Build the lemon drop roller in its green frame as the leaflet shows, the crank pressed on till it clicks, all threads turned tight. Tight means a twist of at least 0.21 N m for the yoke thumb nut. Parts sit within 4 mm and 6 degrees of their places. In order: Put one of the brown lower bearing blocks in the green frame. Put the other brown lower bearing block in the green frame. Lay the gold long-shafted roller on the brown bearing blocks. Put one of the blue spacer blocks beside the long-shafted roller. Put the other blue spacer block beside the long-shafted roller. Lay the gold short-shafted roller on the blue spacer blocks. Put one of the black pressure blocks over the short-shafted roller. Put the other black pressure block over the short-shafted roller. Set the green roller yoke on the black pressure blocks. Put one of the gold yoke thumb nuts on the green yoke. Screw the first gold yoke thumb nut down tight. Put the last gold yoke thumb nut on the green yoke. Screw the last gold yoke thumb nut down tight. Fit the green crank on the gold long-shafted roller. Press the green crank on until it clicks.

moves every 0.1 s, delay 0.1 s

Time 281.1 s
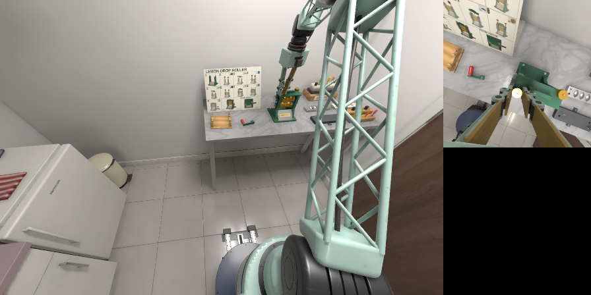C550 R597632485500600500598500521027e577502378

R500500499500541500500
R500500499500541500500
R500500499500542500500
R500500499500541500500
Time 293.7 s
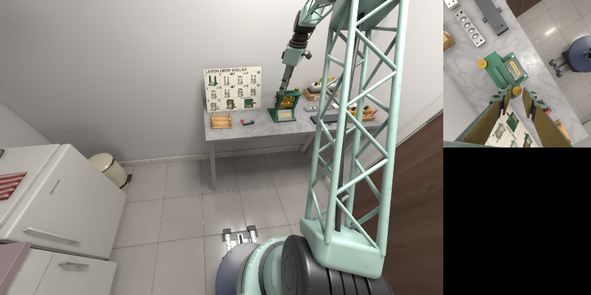C550 R598628484500600500459500409034e577501377

R500501500500460500500
R500500500500460500500
R500500500500459500500
R500500500500459500500
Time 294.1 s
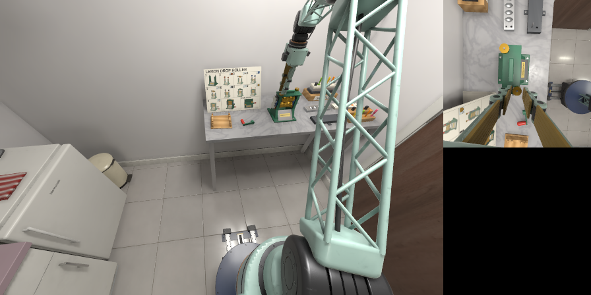C550 R598628484500600500519500402034e577501377

R500500500500459500500
R500500500500459500500
R500500500500459500500
R500500500500459500500
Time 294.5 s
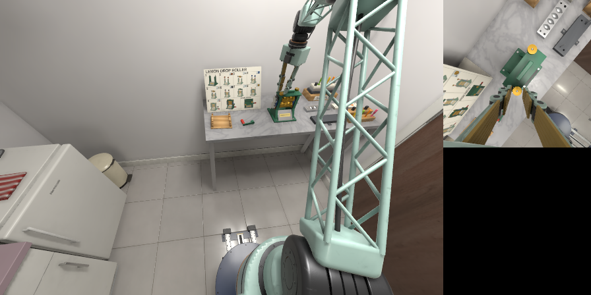C550 R598629484500600500573500432034e577501377

R500500500500459500500
R500500500500460500500
R500500500500460500500
R500500500500459500500
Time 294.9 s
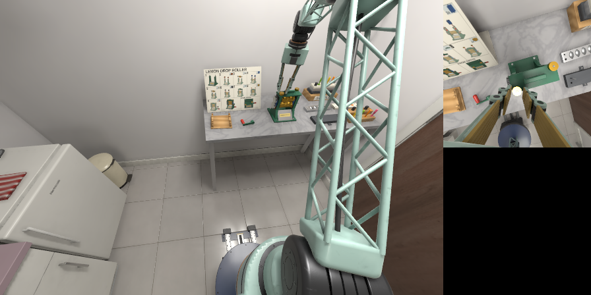C550 R598628484500600500599500487034e577500377

R500500500500459500500
R500500500500459500500
R500500500500459500500
R500500500500460500500
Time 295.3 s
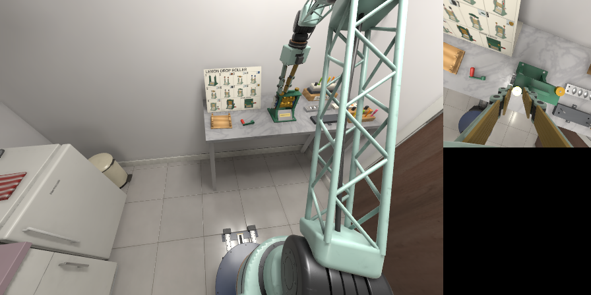C550 R598628485500600500588500547034e577500377

R500500500500459500500
R500500500500459500500
R500500500500459500500
R500500500500460500500
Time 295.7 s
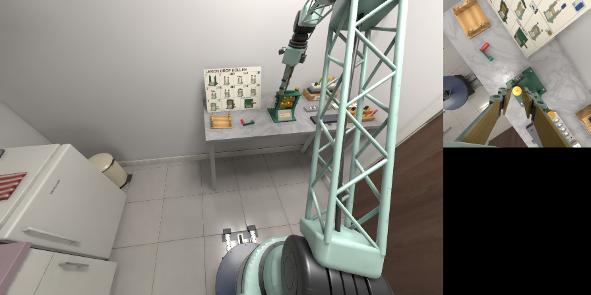C550 R598629484500600500544500590034e577500377

R500500500500460500500
R500500500500459500500
R500500500500459500500
R500500500500459500500
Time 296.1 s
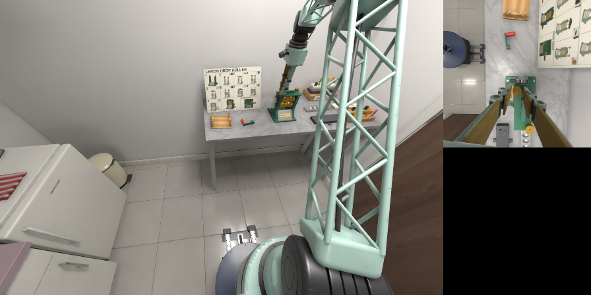C550 R598629484500600500491500600034e577500377

R500500500500459500500
R500500500500459500500
R500500500500459500500
R500501500500460500500
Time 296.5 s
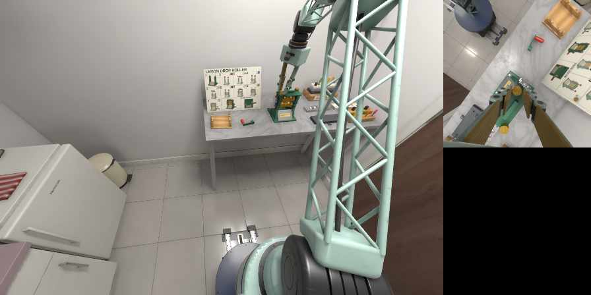C550 R598628485500600500429500570034e577501377

R500505500500469500500
R500510500500485500500
R500511500
R500506500
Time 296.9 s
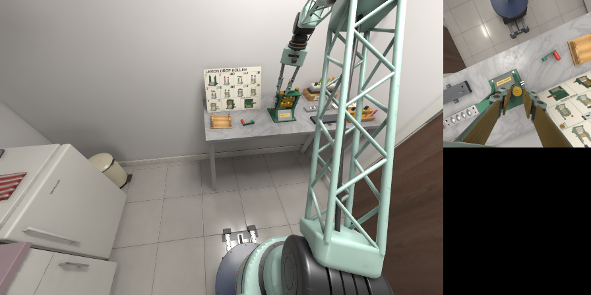C550 R598631484500600500408500540034e577502378

hold
hold
R500500500500500500480
hold
hold
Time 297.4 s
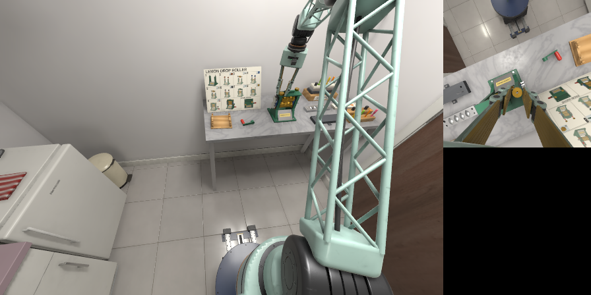C550 R598632484500600500409500540033e577502378

hold
hold
hold
R500500500500509500500
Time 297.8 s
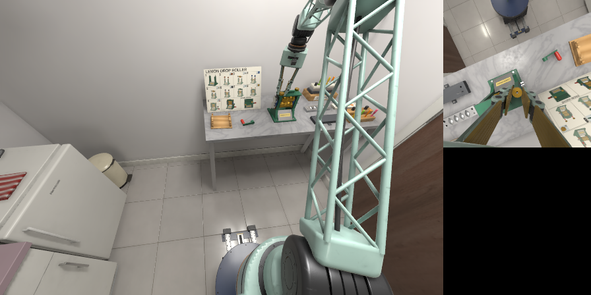C550 R598632484500600500409500540027e577502378

R500500500500526500500
R500500500500538500500
R500500500500541500500
R500500500500541500500
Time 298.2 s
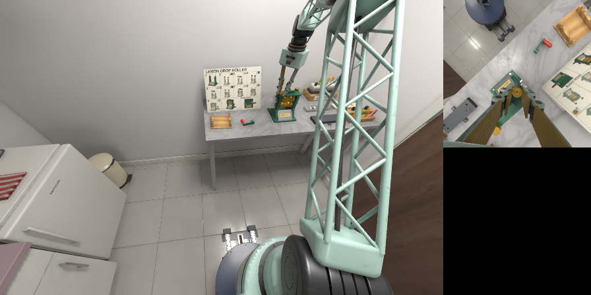C550 R598632484500600500433500574027e577502378

R500500500500540500500
R500500500500540500500
R500500500500541500500
R500500500500541500500
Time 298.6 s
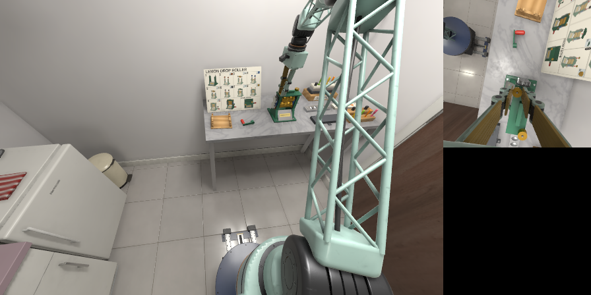C550 R598632484500600500496500600027e577502378

R500500500500541500500
R500500500500541500500
R500500500500541500500
R500500500500541500500
